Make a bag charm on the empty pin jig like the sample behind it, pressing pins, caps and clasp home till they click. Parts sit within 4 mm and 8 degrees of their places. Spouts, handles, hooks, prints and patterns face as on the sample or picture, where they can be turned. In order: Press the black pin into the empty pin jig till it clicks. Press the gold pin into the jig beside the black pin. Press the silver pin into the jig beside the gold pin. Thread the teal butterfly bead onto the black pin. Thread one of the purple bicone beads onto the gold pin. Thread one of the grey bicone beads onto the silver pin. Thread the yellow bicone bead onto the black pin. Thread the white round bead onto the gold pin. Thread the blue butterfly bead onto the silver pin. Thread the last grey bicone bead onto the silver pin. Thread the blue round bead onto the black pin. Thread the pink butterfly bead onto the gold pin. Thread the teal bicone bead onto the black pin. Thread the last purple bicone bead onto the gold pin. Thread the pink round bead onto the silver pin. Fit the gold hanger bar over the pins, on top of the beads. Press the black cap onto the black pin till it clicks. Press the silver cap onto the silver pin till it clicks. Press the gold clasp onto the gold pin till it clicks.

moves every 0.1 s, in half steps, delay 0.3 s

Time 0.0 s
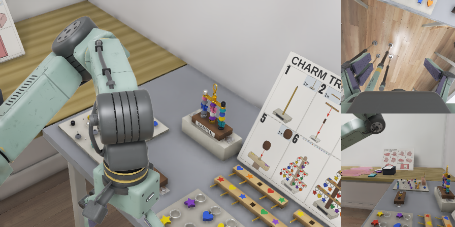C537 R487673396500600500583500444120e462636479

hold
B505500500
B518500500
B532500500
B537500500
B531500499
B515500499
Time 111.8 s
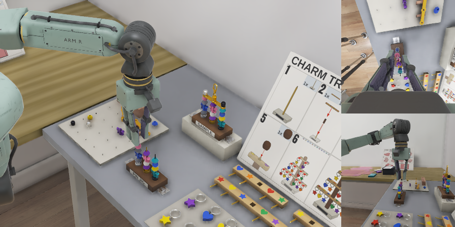C537 R486704503500600501592500540019e397647511

R505510529502586503500e508528509
R506518531502586503500e512530509
R506524531502584503500e509532508
R507528533500586504500e511528508
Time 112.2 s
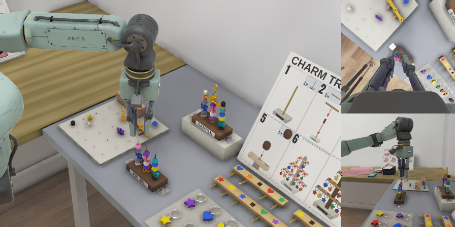C537 R487704508499600502597502476018e398652512

R507528533500586504500e508528507
R507530533500586504500e507522505
R507530533502586503500
R506528531500586504500
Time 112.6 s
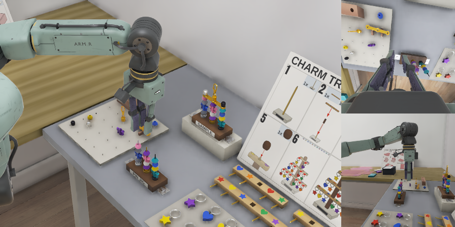C537 R489710515497600503563504423018e401659514

R506526531501586506500e506516503
R507526528501586506500e511510503
R505522525501586506500e508510502
R505518520499586507500e508510502
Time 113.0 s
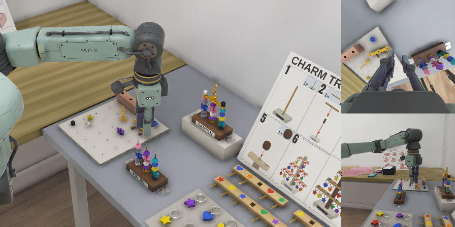C537 R490716522497600505502505400019e402664515

R503514517499584507500e505508502
R502510512498582505500e503504501
R502508508498568505500e503504501
R501504506500550504500e500500500
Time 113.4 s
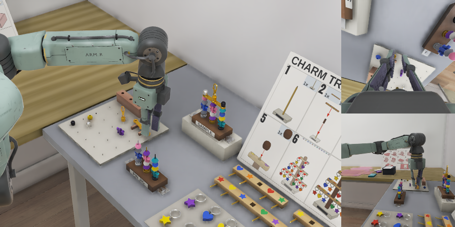C537 R491721527495600507441503419019e404666516

R501502502499528503500
R500500500
hold
hold
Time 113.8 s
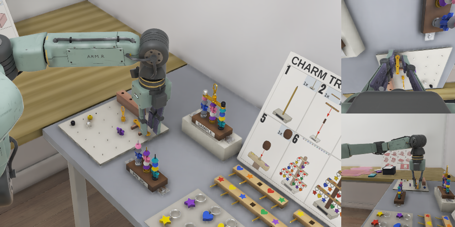C537 R492722528495600508415500448019e405666516

R498500501501480497500
R499500503503460496500
R499498503502440495500e497496499
R499498503501424493500
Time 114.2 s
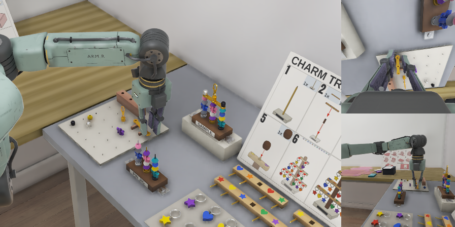C537 R491722528495600508417501444019e405667516

R497500506501418493500
R495500507502420495500
R493498508502416495500e497498499
R494498510501418493500e495494498
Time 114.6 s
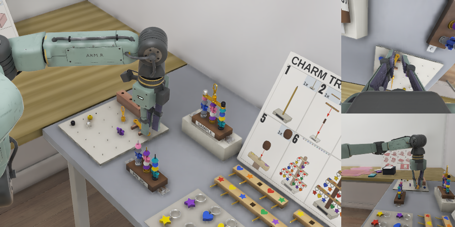C537 R491722529496600507457504410018e404667516

R493498513501416493500e495498498
R493498513502416495500e490500499
R492498511500416496500e490500499
R492498511500416496500e495498498
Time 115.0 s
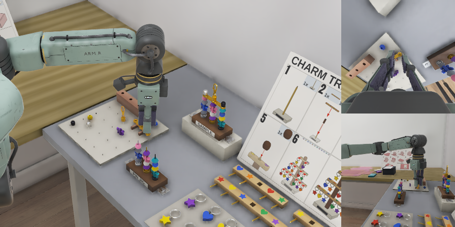C537 R490721532497600505519506402018e402667515

R492500511500418496500e495500498
R493496513500420496500
R494496510500420496500
R496500509498416497500e497498499
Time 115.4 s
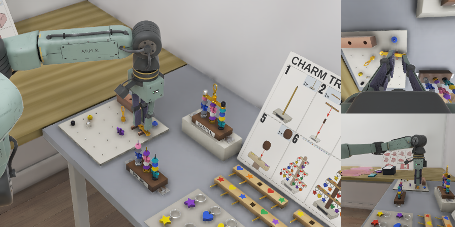C537 R488721534498600504574504432018e401667515

R497500506498418497500
R496498505499416498500
R496498505499418498500
R497500504499422498500e497496499
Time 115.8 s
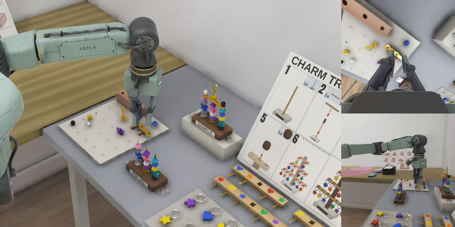C537 R487720536499600502599501488018e400667515

R499500503499434498500
R499500503499452498500
R500500500500472500500
R500500500500492500500
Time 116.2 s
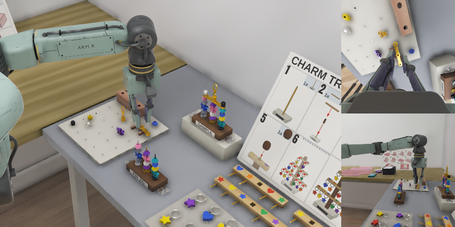C537 R487720537500600500590500544018e399667515

hold
hold
R500498500500520500500
R500494500500540500500e497494499
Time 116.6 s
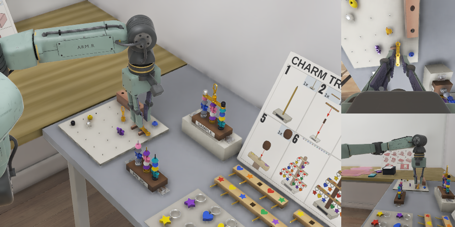C537 R487720537500600500584500555018e399667515

R500490500500560500500
R499484503500574500500
R495482507500580500500e500496500
R491480512500580500500e499488498
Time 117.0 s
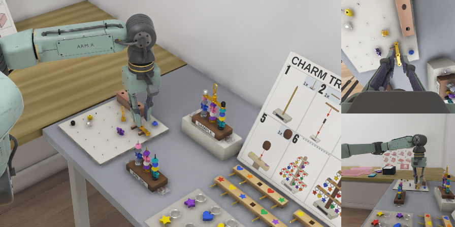C537 R486719537500600500595500530018e399666515

R490476515500582500500e496488497
R489474518500582500500
R488476516500580500500
R490484515500582500500e497496499
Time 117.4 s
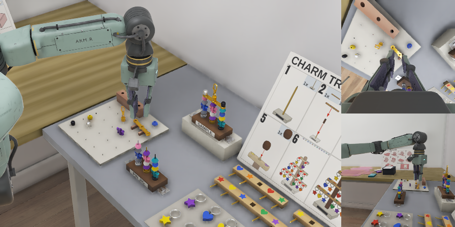C537 R485715539500600500595500469018e399665514

R492490514501582502500e497498499
R491498512501582502500e497500499
R494508510500580500500
R494516510500580500500
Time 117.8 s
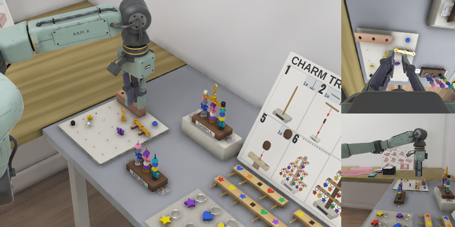C537 R483710543500600500559500419018e398664514

R497522506500582500500e498516501
R497526504500582500500e495510498
R498526501500582500500
R498522501500582500500
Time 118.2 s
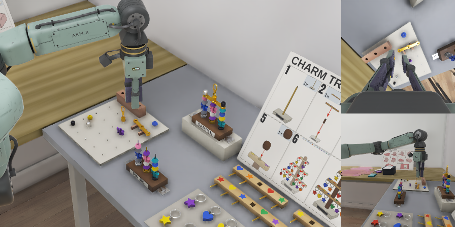C537 R481713545500600500501500400019e398667514

R498516501502582499500e498512501
R500514500502578499500e498508501
R500510500500566500500
R500510500500548500500
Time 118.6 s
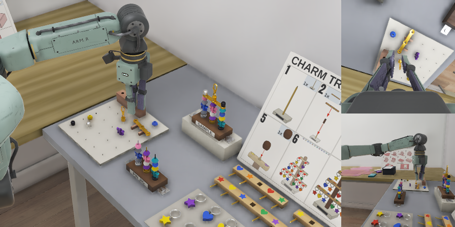C537 R481718545500600500443500418019e397670514

R500504500500528500500
hold
hold
hold
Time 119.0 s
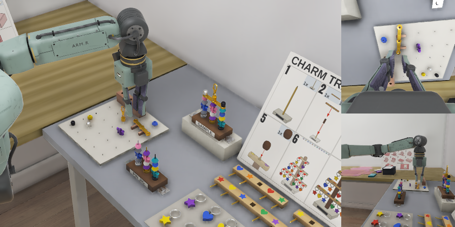C537 R481720545500600500416500445018e397672514

R503492496
R508486489
R522494469
R534506451
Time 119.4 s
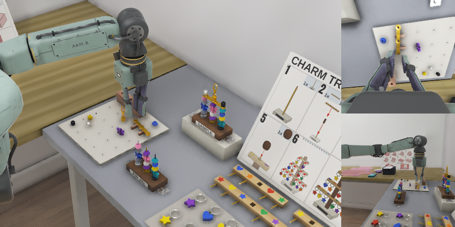C537 R481719545500600500416500445018e397672514

R540512441
R537514440e521506504
R527510457e518500504
R518506474e515500503
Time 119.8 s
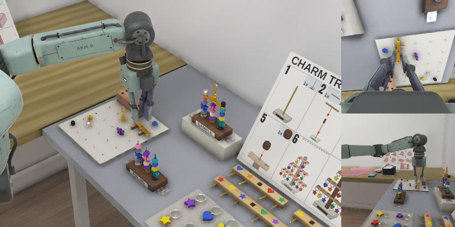C537 R488720535500600500416500445019e401673515

R508504489
R503502496
hold
hold
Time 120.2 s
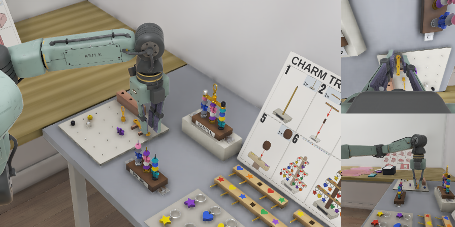C537 R492721529500600500416500445019e403673516

R498500501500480500500
R498500501500458500500
R499500503500440500500
R497500504500426500500e500496500
R496498505500420500500
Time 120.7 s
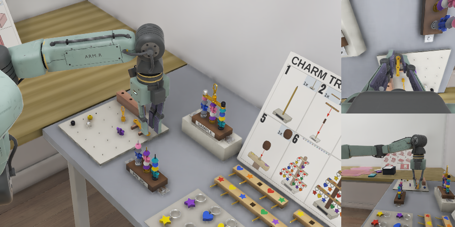C537 R492721529500600500423500437018e403673516

R495498507500420500500
R496500509500420500500e500498500
R494500510500418500500e495494498
R492498511500420500500e495496498
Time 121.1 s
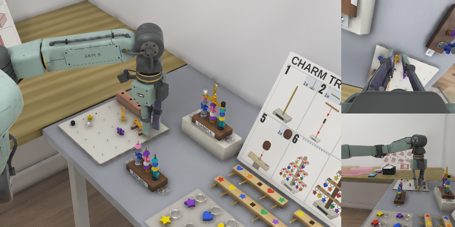C537 R491721530500600500468500405018e403674516

R491498512500418500500e495498498
R491498512500420500500e495500498
R493498513500418500500e495500498
R492498511500418500500e496500500
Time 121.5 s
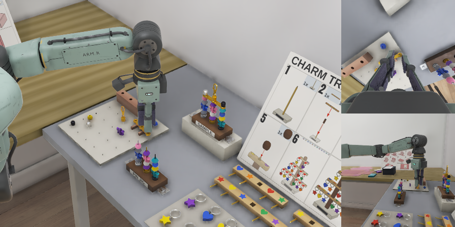C537 R490721532500600500529500404018e402673515

R494498510500420500500e497502499
R494498510500420500500e500500500
R495498507500418500500e497498499
R494502506500420500500e495500498
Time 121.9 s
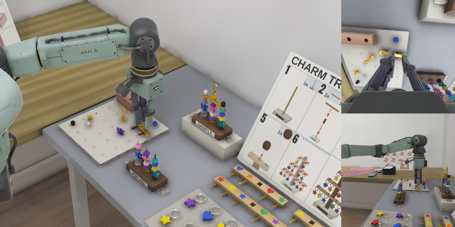C537 R488721534500600500579500439018e401673515

R497500506500420500500e500498500
R498500505500418500500
R497500504500422500500
R499498503500434500500e497496499
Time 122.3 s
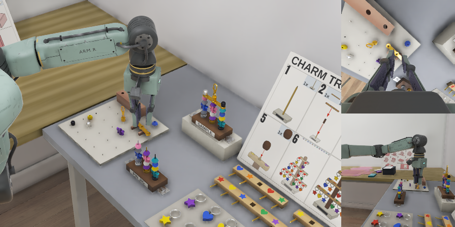C537 R487720536500600500600500497018e400672515

R498498501500452500500
R500500500500474500500
R500502500
hold
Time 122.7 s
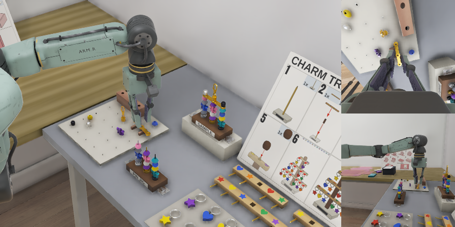C537 R487720537500600500587500548019e400672515

R500500500502500499500
hold
R500500500500500500500
R500496500
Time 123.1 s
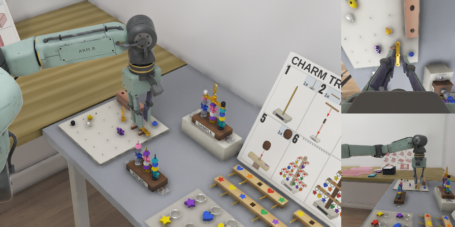C537 R487720537500600500584500555018e400673515

R500510500
R500526500
R500526500
R500516500
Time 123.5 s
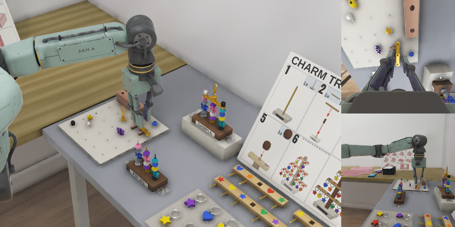C537 R487720537500600500584500555018e400673515

hold
hold
R500500500500500500489
hold
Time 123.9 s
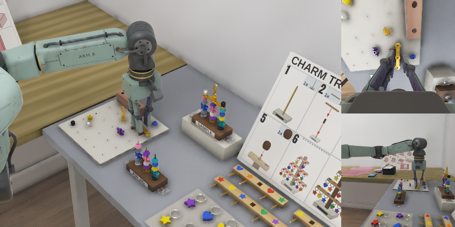C537 R487725537500600500584500555018e400676515

hold
hold
R501500497
R501492486500498500500
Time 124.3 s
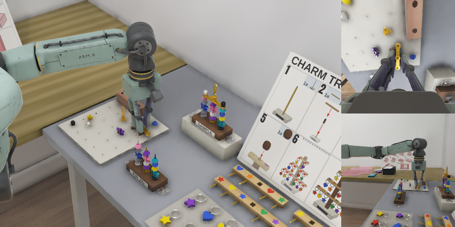C537 R487725537500600500584500555009e400675515

R503480469500496500500
R506464446500496500500
R510450423500494500500e498454501
R509444414500494500500e500432500
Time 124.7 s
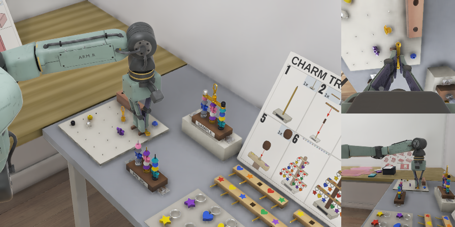C537 R487724535500600500583500556005e399675515

R510442412498494501500e507442501
R510444412498494501500e516456500
R510446412498494501500e511434496
R510458416497494499500e513436495
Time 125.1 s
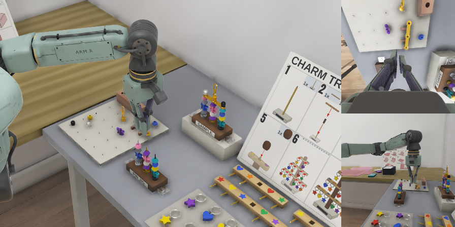C537 R489713518500600501581499559005e400664515

R508474429497494499500
R507498455498494501500
R503514477498496501500
R501514493
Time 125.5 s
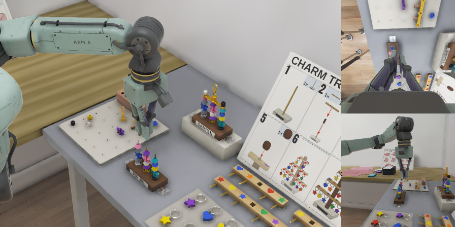C537 R491702500500600501578499563005e403653514

hold
hold
hold
hold
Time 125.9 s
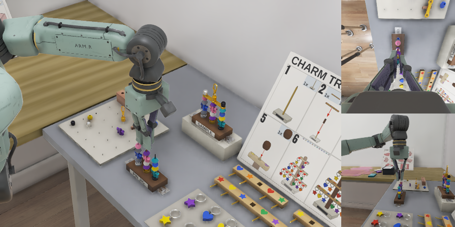C537 R491704495500600500576500565005e404653514

R500502500
R500504500
R500504500
hold
hold
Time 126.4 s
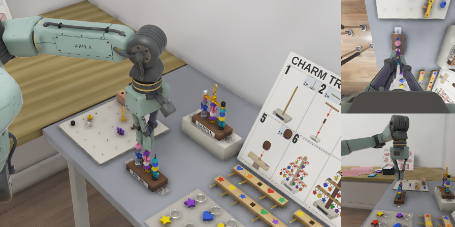C537 R491705495500600500576500565005e404654514

R500490504
R499484514500502500512
R496496541500504500500
R492516567500506500500
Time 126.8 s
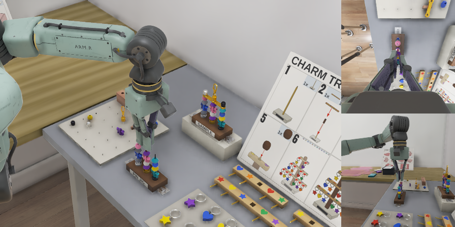C537 R491704496500600500576500565005e404654514

R489530587500506500500
R490538593500506500500e484524500
R489540594502506499500e484522500
R489540591502508499500e491522500
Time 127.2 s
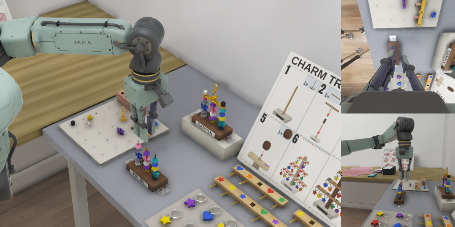C537 R490706509500600500579500562017e401657514

R490542588502508499500e497522502
R491540578502506499500
R494532554503504501500
R498522529503504501500
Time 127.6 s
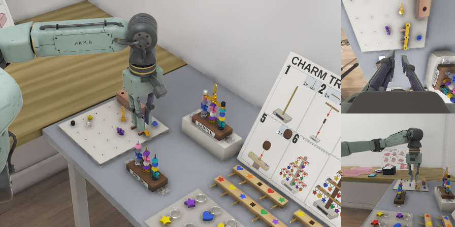C537 R487715529500600499582500557017e399662514

R501512511
hold
hold
hold
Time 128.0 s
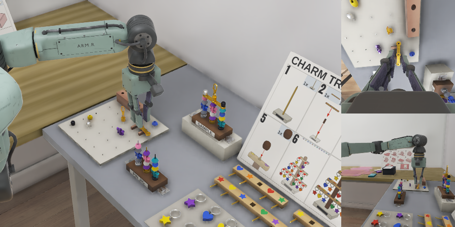C537 R487721537500600500584500555017e399665515

R500500500
R500502500
R500516500
R500530500
R500528500
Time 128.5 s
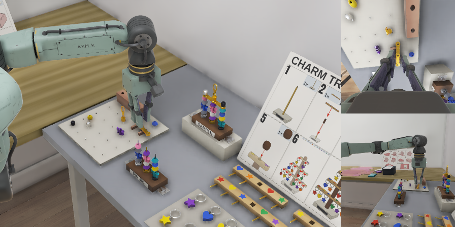C537 R487721537500600500584500555017e399665515

R500516500
R500506500
hold
R500504500500500500491
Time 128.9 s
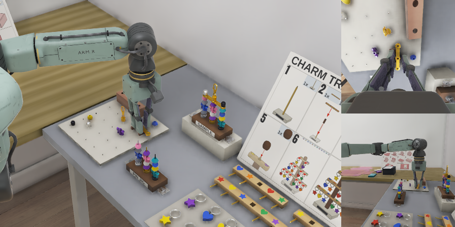C537 R487726537500600500584500555017e399668515

hold
hold
hold
hold
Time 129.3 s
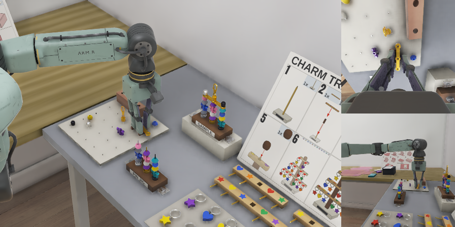C537 R486726537500600500584500555012e399668515

R501502502500500500496
hold
R500502500
hold
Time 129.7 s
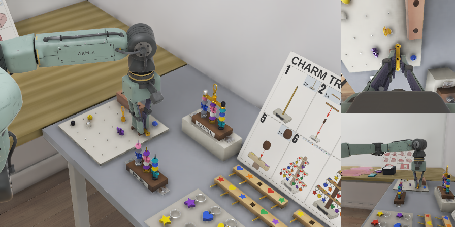C537 R487726537500600500584500555011e399668515

hold
R502488492500498500500
R502474478e497482499
R505458451500496500500e499472498
R509450426500494500500e495472498
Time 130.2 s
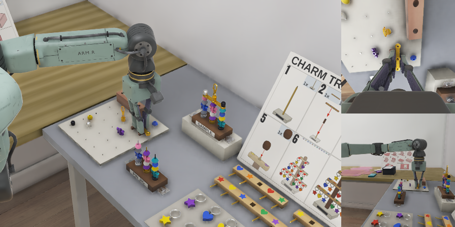C537 R487725536500600500583500555011e399668515

R510444412500494500500e502470499
R510444407497494499500e506468499
R511446409497494499500
R511448409498492501500
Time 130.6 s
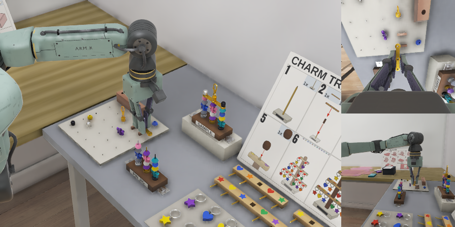C537 R488715522500600501581499559011e398661514

R510458412498492501500
R510474423498494501500
R506498450498496501500
R503514477497496499500
